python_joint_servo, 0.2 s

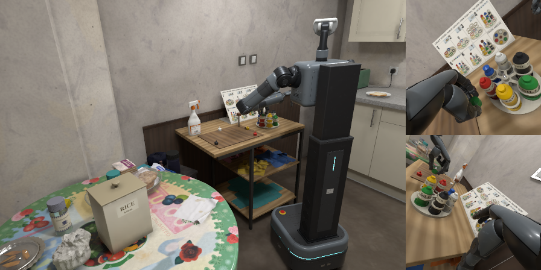R joints 55 26 -22 39 92 -72 -78, 707 -160 135, 7 28 -96, 26 92 29, 96, tips 17 -13 122, 29 106 123, 6 107 125, -18 107 121. L joints 25 46 -57 123 7 -93 90, 496 139 135, 0 0 -100, -92 -39 0, 19, tips 16 -27 124, 25 -63 125, 6 -64 124, -13 -42 57. Torso joints 745. Base. Camera -1325 985 762, 91 -18 -37, -21 -98 -5
right.servo_j([0.960, 0.455, -0.383, 0.672, 1.606, -1.254, -1.354])
right.gripper.move(0.096)
right.move_thumb(0.017, -0.013, 0.122)
right.move_index(0.029, 0.106, 0.123)
right.move_middle(0.006, 0.107, 0.125)
right.move_ring(-0.018, 0.107, 0.121)
left.servo_j([0.430, 0.805, -0.995, 2.139, 0.129, -1.615, 1.569])
left.gripper.move(0.019)
left.move_thumb(0.016, -0.027, 0.124)
left.move_index(0.025, -0.063, 0.125)
left.move_middle(0.006, -0.064, 0.124)
left.move_ring(-0.013, -0.042, 0.057)
torso.move(0.745)
base.move(0.000, 0.000, 0.000)

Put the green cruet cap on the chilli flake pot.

right.servo_j([0.958, 0.456, -0.383, 0.675, 1.606, -1.255, -1.352])
right.gripper.move(0.095)
left.servo_j([0.543, 0.643, -1.030, 2.041, 0.134, -1.728, 1.595])
left.gripper.move(0.005)
left.move_thumb(0.018, -0.039, 0.121)
left.move_index(0.024, -0.055, 0.123)
left.move_middle(0.006, -0.060, 0.123)
left.move_ring(-0.013, -0.041, 0.058)
